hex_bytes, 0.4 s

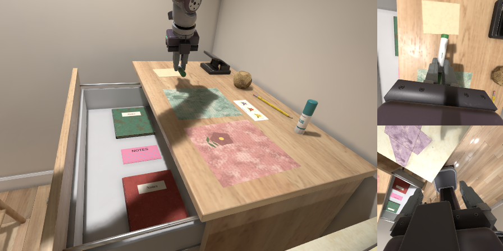R -77 40 -68, 0 100 0, -42 0 -91, 94. L -5 238 751, -2 94 35, 96 -8 25, 16. Camera 1111, 6 54 84, 99 -11 0

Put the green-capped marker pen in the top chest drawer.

80080080080080080000076D59679B82B8147D6FFC
